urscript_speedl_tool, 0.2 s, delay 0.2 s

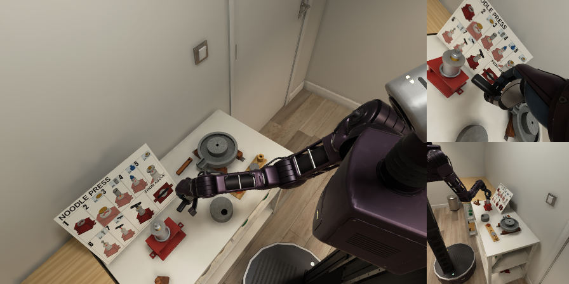R -154 857 382, 0 100 0, -85 0 53, 14, tips 13 25 104, 20 52 105, 6 52 105, -8 35 47, -18 35 43. Base. Camera 1097, -5 80 59, 100 7 0

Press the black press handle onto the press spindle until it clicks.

speedl(in_tool([0.002, 0.002, 0.001, 0.00, 0.00, 0.00]), a=5)
rq_move(255)
set_thumb([0.000, 0.000, 0.000])
set_index([0.000, 0.000, 0.000])
set_middle([0.000, 0.000, 0.000])
set_ring([0.000, 0.000, 0.000])
set_little([0.000, 0.000, 0.000])
set_base([0.077, 0.259, -0.20])
